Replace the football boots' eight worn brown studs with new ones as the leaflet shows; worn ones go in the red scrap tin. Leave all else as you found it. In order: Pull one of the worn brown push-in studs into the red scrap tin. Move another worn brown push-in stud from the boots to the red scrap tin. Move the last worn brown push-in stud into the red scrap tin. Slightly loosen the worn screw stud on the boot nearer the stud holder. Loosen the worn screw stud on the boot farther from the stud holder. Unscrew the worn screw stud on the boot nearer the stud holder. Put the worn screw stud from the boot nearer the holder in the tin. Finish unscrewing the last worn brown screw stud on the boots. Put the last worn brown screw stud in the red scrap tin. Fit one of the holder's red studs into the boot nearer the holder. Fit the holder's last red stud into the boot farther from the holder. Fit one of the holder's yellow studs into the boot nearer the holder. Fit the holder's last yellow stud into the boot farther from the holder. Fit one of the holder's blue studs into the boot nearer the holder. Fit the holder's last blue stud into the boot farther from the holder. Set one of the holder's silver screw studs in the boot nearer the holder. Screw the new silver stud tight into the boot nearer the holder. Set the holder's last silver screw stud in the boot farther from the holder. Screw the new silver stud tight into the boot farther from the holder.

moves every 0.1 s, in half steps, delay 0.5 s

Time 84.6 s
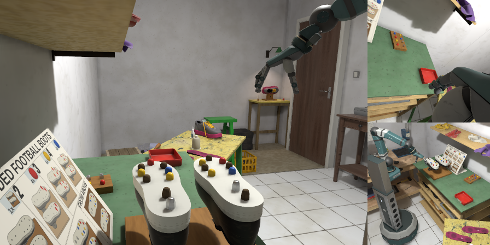C511 R572516466500600499414500551096t515488623i521606624m504606625e671434412

hold
Rm500498500
Ri498500500m500481499
Ri496500500m500456485
Ri495500500m501445462
Rm502459456
Ri498500500
Rm501496487
Rm501498493
Rm500500495
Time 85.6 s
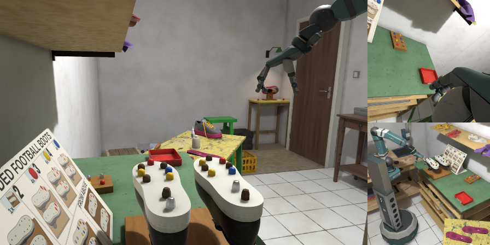C511 R572516466500600499414500551086t515488623i518605624m504573618e671434412

E510501
E534503
E569505
E602507
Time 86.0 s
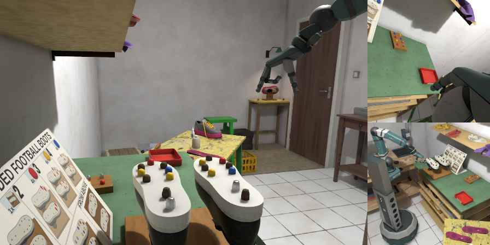C511 R572516466500600499414500551072t515488623i516605624m506544579e671434412

E624509
E629509
E616509
E587506
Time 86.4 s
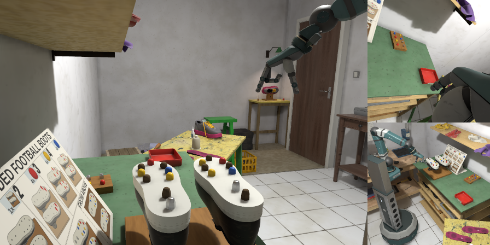C511 R572516466500600499414500551072t515488623i516605624m506544575e671434412

hold
hold
hold
hold
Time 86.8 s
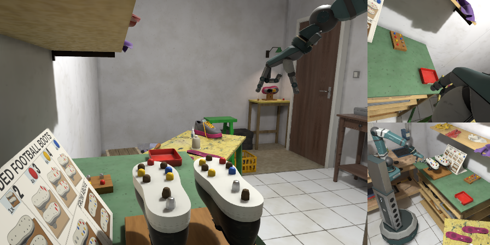C511 R572516466500600499414500551072t515488623i516605624m506544574e671434412

hold
hold
hold
B500500499
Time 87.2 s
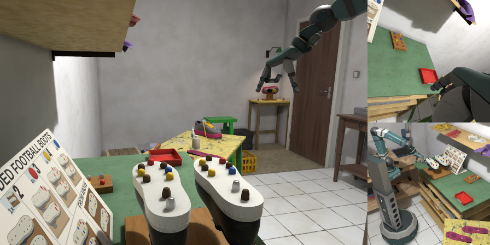C511 R572516466500600499414500551072t515488623i516605624m506544574e671434412

B500500495
B500500488
B500500479
B500500472
B500500465
B500500458
R502500501 B500500451
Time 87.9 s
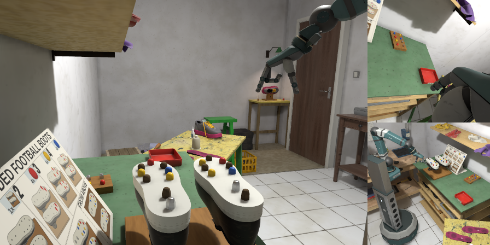C511 R572516466500600499414500552072t515488623i516605624m506544574e671434412

B500500446
B500500440
R499500502 B500500434
B500500429
